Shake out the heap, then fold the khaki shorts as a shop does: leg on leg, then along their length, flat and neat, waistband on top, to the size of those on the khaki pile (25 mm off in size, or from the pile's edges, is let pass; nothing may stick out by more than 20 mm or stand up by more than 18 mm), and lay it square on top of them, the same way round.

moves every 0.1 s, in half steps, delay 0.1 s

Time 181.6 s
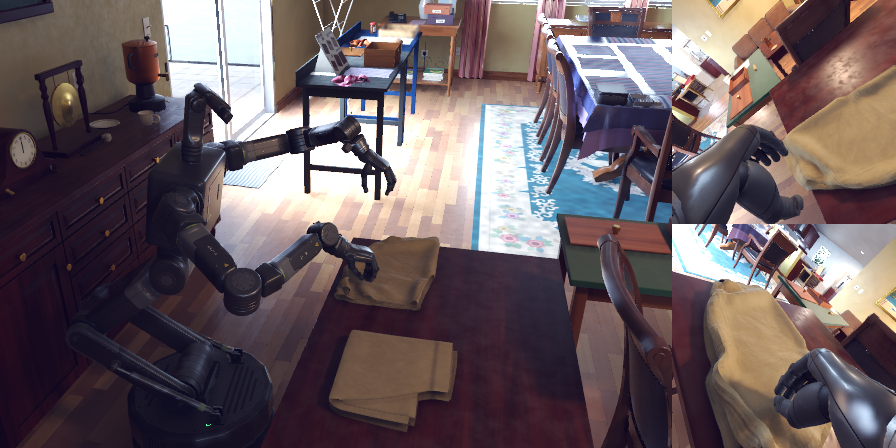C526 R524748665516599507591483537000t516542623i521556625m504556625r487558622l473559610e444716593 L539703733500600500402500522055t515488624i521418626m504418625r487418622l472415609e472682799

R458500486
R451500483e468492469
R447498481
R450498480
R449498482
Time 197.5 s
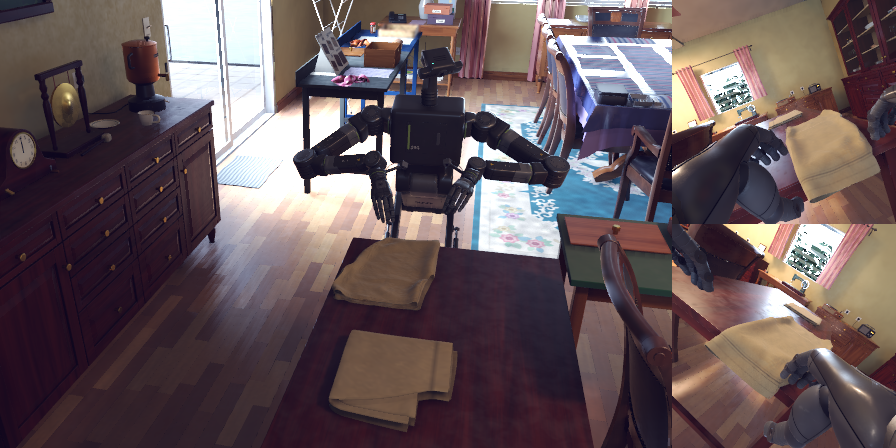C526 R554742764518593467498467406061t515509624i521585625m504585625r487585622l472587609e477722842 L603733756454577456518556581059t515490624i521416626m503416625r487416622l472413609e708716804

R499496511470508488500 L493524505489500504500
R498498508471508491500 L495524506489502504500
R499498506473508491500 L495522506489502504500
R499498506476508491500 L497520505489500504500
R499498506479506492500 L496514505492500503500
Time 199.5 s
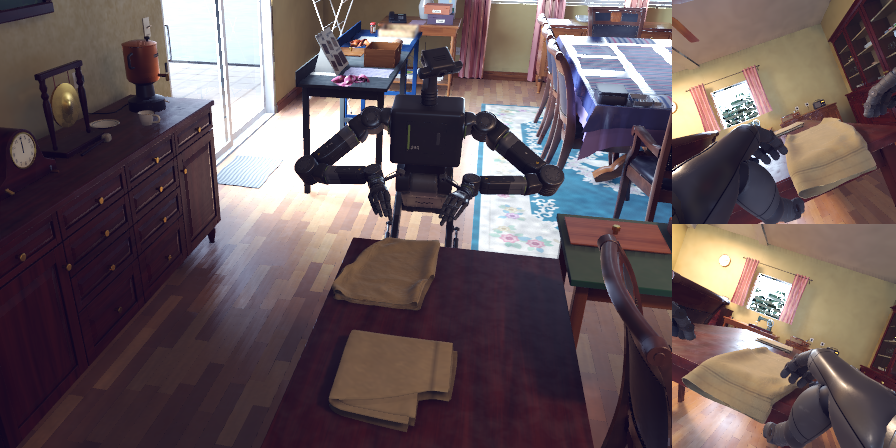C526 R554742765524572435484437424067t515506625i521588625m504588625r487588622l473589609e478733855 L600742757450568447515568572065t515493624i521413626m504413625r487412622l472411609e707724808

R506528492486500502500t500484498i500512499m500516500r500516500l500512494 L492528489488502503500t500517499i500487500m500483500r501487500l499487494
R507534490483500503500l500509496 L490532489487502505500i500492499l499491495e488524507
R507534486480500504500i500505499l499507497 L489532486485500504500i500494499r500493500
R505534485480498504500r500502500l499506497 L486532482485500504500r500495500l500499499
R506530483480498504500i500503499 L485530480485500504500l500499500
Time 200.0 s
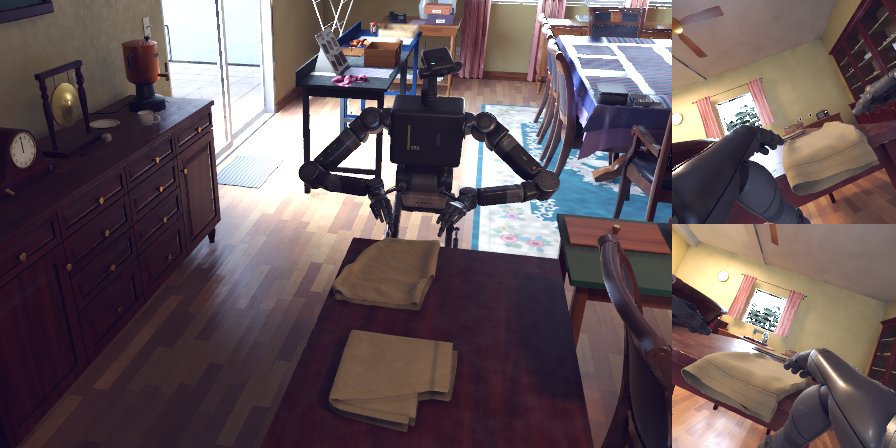C526 R555750761523562425486425435096t515488623i521605624m504606625r487606622l473602603e483741859 L597750752448559439514577563096t515512623i521395624m504394625r488395622l472396602e704732810

R505526480480500504500i500501500 L485526480484502506500
R507526477480500504500 L485526480484502506500
R505524476480500504500 L486524478485500504500
R505524476480498504500e526520492 L487522476485500504500
R505522471480498504500e525516485 L484520473482502505500
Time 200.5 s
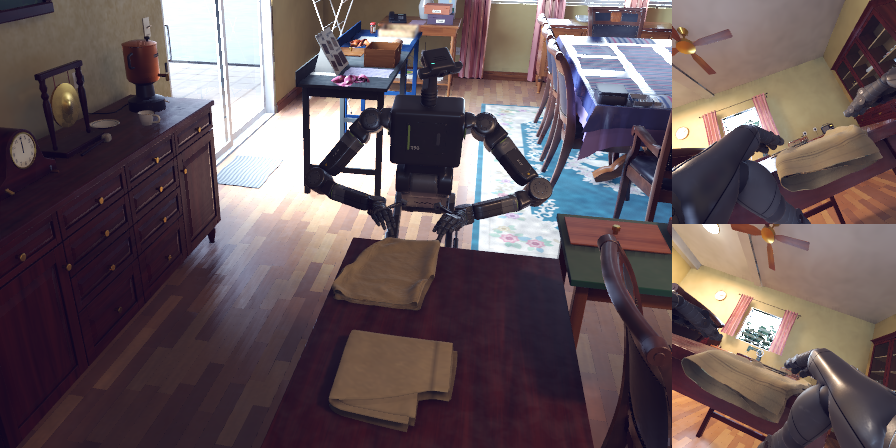C526 R557757754521549415489415448096t515488623i521606624m504606625r487607622l472605602e490748860 L594757746445549432511585551096t515512623i521396625m504394625r488393622l472395602e698739811

R505518467481498502500e526514479 L483518472482502505500
R502512463484498501500e523510476 L482514469485502504500
R499506464488498501500 L483506467489502504500
R494500462493500501500 L486500464
R492498461 L489498463497500501500
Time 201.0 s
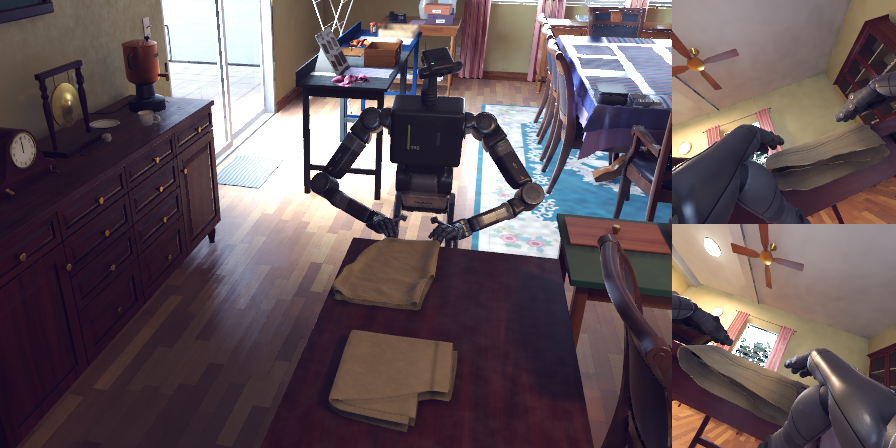C526 R557760745522539410491409459096t515488623i521606624m504606625r487607622l472605602e495750854 L589760738442539428509591541096t515512623i521396625m504394625r488393622l472395602e690742808

R492494461 L491496463
R491494463 L495496464e484492479
R490496471 L496496471
R491498478 L499496479
R496498489 L498498490
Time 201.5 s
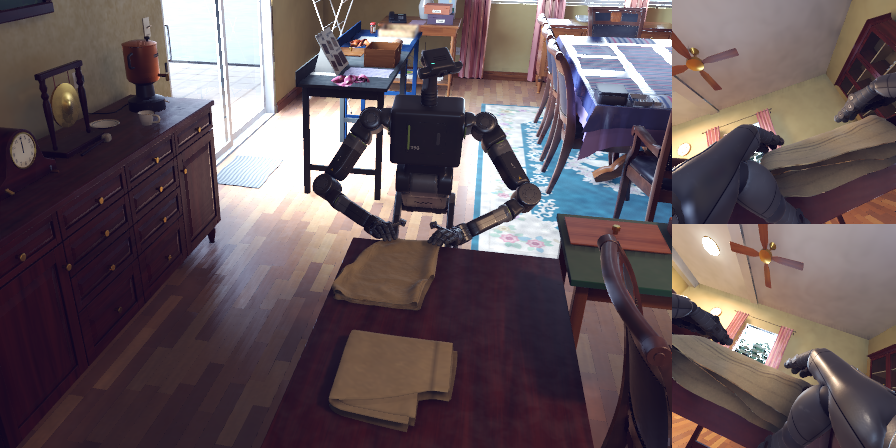C526 R555759736522538410491409459096t515488623i521606624m504606625r487607622l472605602e497749848 L588759729442538428509591541096t515512623i521396625m504394625r488393622l472395602e686741804

hold
hold
L502496501
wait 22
R499494506t500503501i500497501m500497500r500496500l500497502 L500496504t500497501i500501501m500503500r500504500l501503501
R501492512t500506502r500497500l500498501 L501494507t500495502i500502501r500503500l500502501
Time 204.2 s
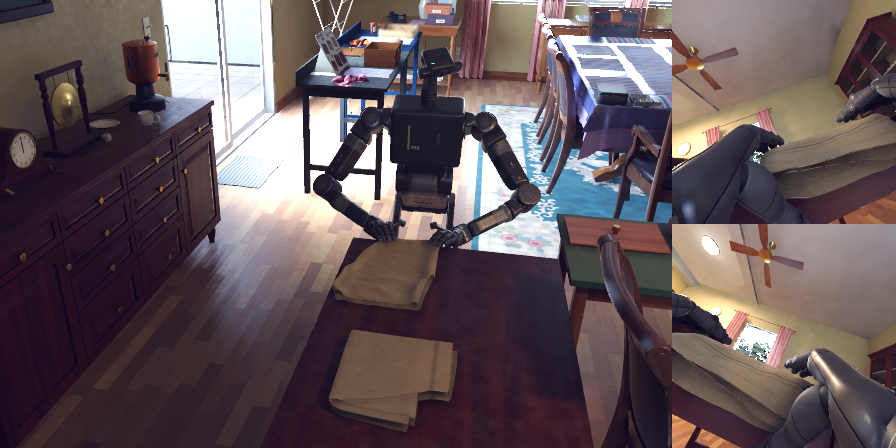C526 R555759736522538410491409459096t515489623i521605624m504605625r487606622l472604602e497749848 L588759729443538428509591541096t515511623i521396625m504394625r488394622l472397603e686741804

R500490513i500496501m500495500r500496500l500497502 L503492508i500504501m500505500r500504500l500502501
R502490510t500508502m500499501r500494500l500496502 L504492511t500495501m499500500r500506500l500503502
R502492510t500518502i499493502m500497501 L504492511t500485503i500507502m500502501l500504502
R504494511t500504500i500496500m500495500r500498500l500497501 L503494512t500497500i500503500m500504500r500502500l500501500
R502496514t500500499i500497500m500496500r500496500 L503494512t500500499i500502499m500504500r500504500l500501501
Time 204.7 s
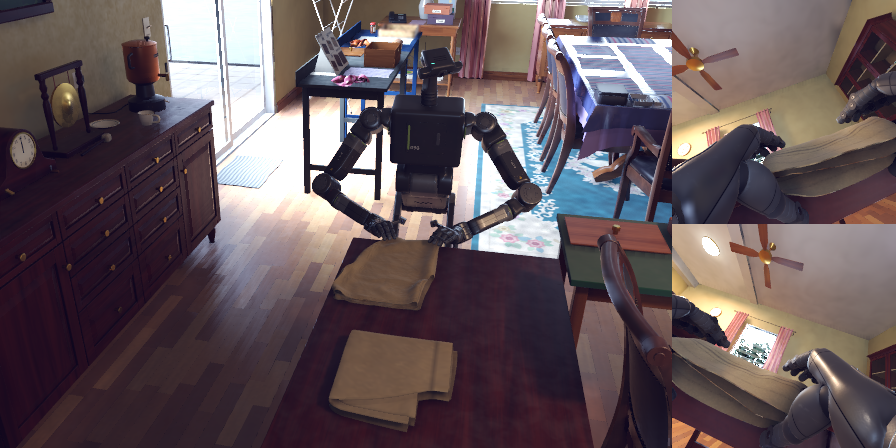C526 R555758738522538410491409459080t515504626i521598627m504599626r487599622l472598606e496749850 L589758731443538428509591541083t515499626i521403627m504399626r488402622l472401605e688741805

R504494515t500497499i500497499m500496500l500498501 L502494514i500502498m500505499l500502501
R504496515t500501499i500498498m500496500l500497502 L502494514t500500499i500504498m500504500r500504500l501506503
R502496514t500503500i500497498m500496500r500496500l500495503 L502496514t500497500i500502499m500505500r500504500
R502496514t500503500i500500499m500496500l500498501 L502498514t500496500i500505500m500505500r499504500l500505502
R503496512t500504500i500497500m500496500r500496500l500496502 L503496512t500496500i500506500m500505500r499504500l500502501
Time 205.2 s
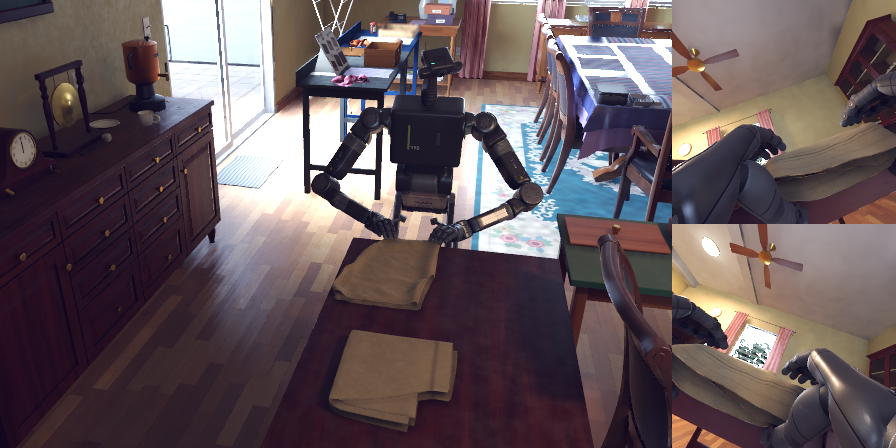C526 R556757742522538410491409459075t515503625i521592626m504593626r487593622l472592608e495749852 L589757734443538428509591541077t515500625i521408625m504407625r488408622l473407608e689741806

R503496512i500496500m500495500r500496500l500497501 L503496512t500496500m500505500r500504500l500504501
R503496512t500503500m500495500r500496500l500496501 L503496512t500496500i500505500m500505500r500504500l500506501
R504496511t500504500i500496500m500495500r500496500l500496501 L503496512t500496500m500505500r500505500
R502496510i500496500m500495500r500496500l500495500 L502496510i500505500m500505500r500505500l500505500
R502494510t500504500i500496500m500495500r500496500l500496500 L502496510t500496500m500505500r500505500
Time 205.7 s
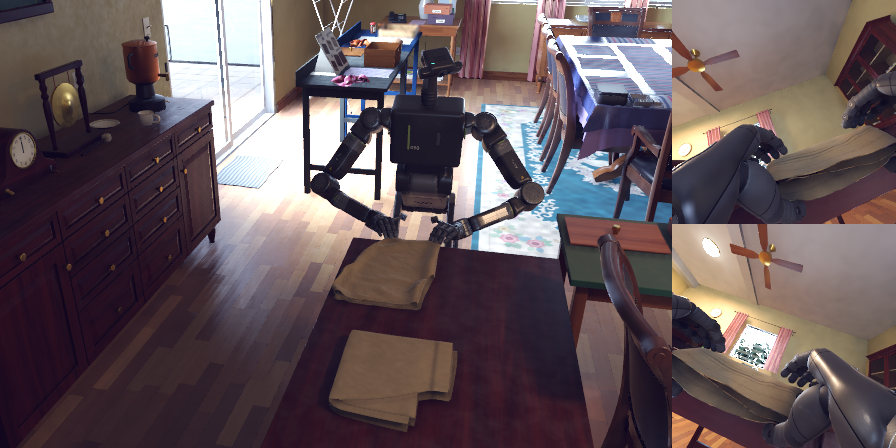C526 R556757744522538410491409459063t515508625i521586626m504585626r487587622l472586610e495750854 L590757737443538428509591541063t515494625i521416625m504414625r487415622l473414609e691741808

R502494510t500504500i500496500m500495500r500496500l500496500 L502494510t500494500i500505500m500505500r500505500l500505500
R502494510t500504500i500496500m500495500r500495500l500497500e494494499 L502494510t500496500m500505500r500505500
R502496510t500504500i500495500m500494500r500495500l500496500e494494499 L503496508t500495500i500505500m500505500r500505500l500505500
R501496507t500504500i500495500r500495500l500496500e495498502 L503498508t500496500m500505500r500504500
R503498508t500504500i500495500m500494500r500495500l500496500 L503496508t500494500i500505500m500505500r500505500l500505500
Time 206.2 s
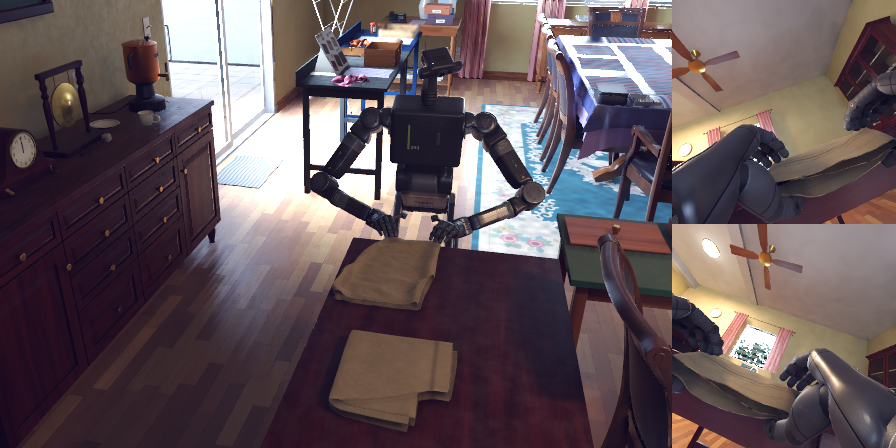C526 R557756746522538410491409459050t515514625i521579626m504577626r487579622l472580609e494749855 L590756739443538428509591541049t515487625i521423625m504422625r487422622l473421609e692741808

R501498507t500504500i500495500r500495500l500496500 L501496507m500505500
R501496507t500504500i500495500m500495500r500494500l500496500 L501496507t500495500i500505500m500505500r500506500l500505500
R501496507t500504500i500494500r500495500l500496500 L500498509t500495500m500504500l500503500
R503496508t500505500i500494500m500495500r500494500l500496500 L501498507t500495500i500505500m500505500r500506500l500505500
R503498508t500505500i500495500l500496500 L501498507t500495500l500503500
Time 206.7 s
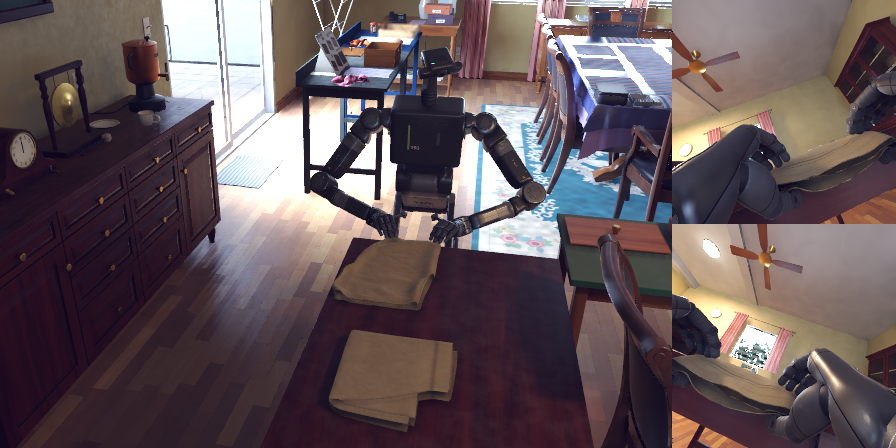C526 R557756748522538410491409459036t515520625i521571626m504570626r488571622l472573609e493749856 L590756740443538428509591541035t515480625i521430625m504429626r487429622l472428609e693741809

R501498507t500505500i500494500m500495500r500494500l500495500 L501498507t500495500i500505500m500506500r500506500l500505500
R501498507t500505500l500496500 L501498507t500494500
R501498507t500505500i500495500m500495500r500495500l500495500 L501498507t500494500i500505500m500506500r500505499l500505500
R502498505t500506500l500496500 L501498507t500494499
R502498505t500506500i500495500m500494500r500495499l500494500 L501498507t500490498i500504499m500504499r500506500l500506500
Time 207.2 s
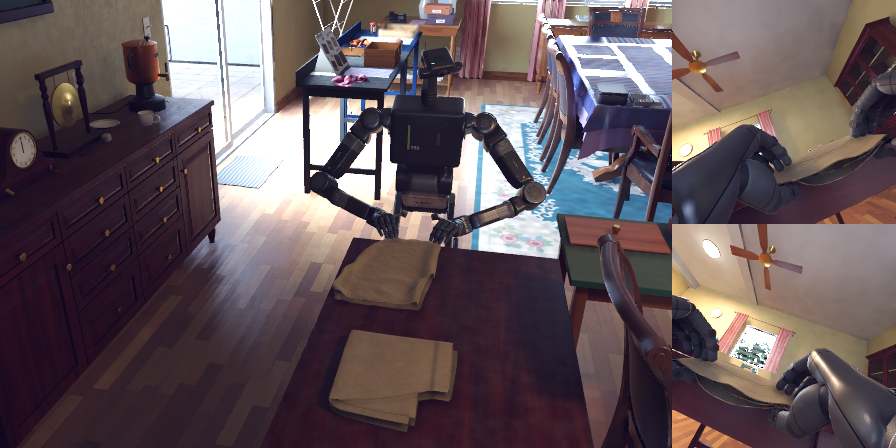C526 R557756749522538410491409459022t515527625i521563626m504564626r487564622l472566609e493749856 L591756742443538428509591541020t515472625i521436625m504436626r487436621l472434609e693741810

R502498505t500506500m500495499 L502498505t502478493i500511497m500507497r500506500l500506500
R501498507t500506500i500495500m500494499r500494500l500495500 L502498505t503470487i500516494m500510496r500506500
R501498507t500506500r500496500 L502498505t503475488i499514495l500503500
Rt501514495i500492497m500495498r500492500l501493500 Li499514495m500508497r500503500l500502500
R500500504t502526489i500485494m501491496r500492500l501493500 L502500505t503479490m501508497r500502500
